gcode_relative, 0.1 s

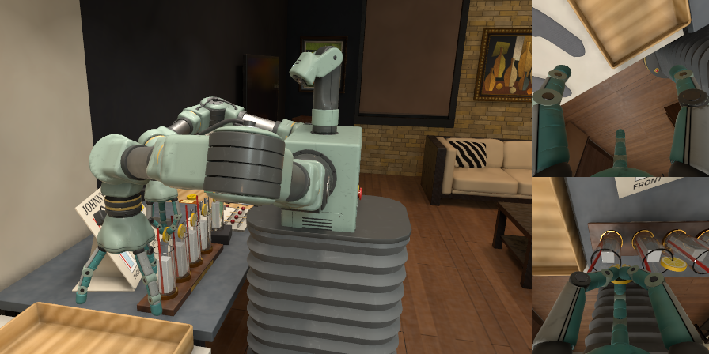R 457 27 212, -6 0 -100, -50 -87 3, 4, tips 0 -10 145, 7 1 145, -11 6 147. L 320 440 271, 0 0 -100, 0 -100 0, 142, tips 0 82 147, 71 -41 147, -71 -41 147. Base. Camera -65 1047 670, 21 -94 -26, -97 -22 1

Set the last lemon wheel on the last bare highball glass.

T1 G91 G1 X0.3 Y0.3 Z-4.7 A0.0 B0.0 C0.0 S0.0
